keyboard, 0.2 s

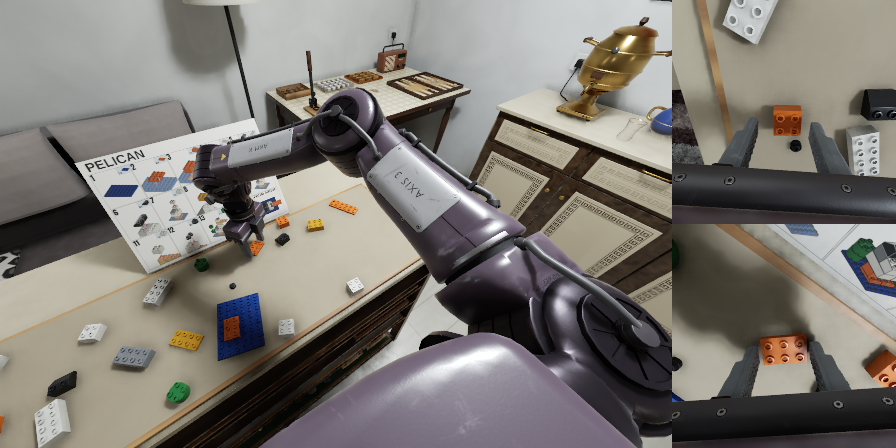R -227 549 430, 0 100 0, 30 0 95, 52. L -608 524 27, 0 100 0, 90 0 44, 53. Base. Camera 580, 0 73 68, 100 0 0

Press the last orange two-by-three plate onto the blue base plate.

R> w1 x42
